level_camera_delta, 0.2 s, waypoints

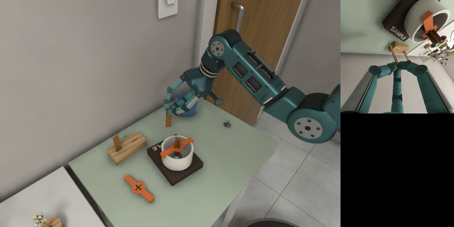R 4 427 508, -70 67 -25, -37 -65 -67, 0, tips 0 -6 153, 9 5 152, -6 4 152. Camera 558, 1 66 75, 100 -1 0

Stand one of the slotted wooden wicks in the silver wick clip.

R543505513500517500501t500510494i488493493m511494493
